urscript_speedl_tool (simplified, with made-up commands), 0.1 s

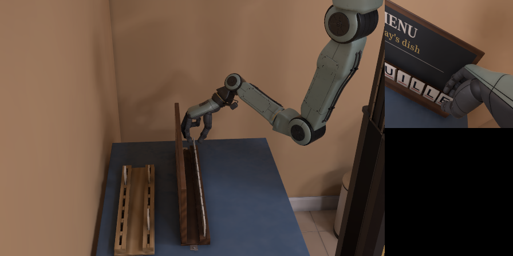R 10 984 1610, -15 97 -18, -99 -16 -4, 21, tips 19 36 149, 30 76 150, 8 76 150, -14 51 72. Camera 1060, 0 50 86, 100 0 0

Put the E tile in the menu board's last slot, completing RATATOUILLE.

speedl(in_tool([0.019, -0.030, -0.112, 0.00, -0.09, -0.01]), a=5)
rq_move(195)
set_thumb([0.000, 0.000, 0.000])
set_index([0.000, 0.000, 0.000])
set_middle([0.000, 0.000, 0.000])
set_ring([0.000, -0.009, 0.017])
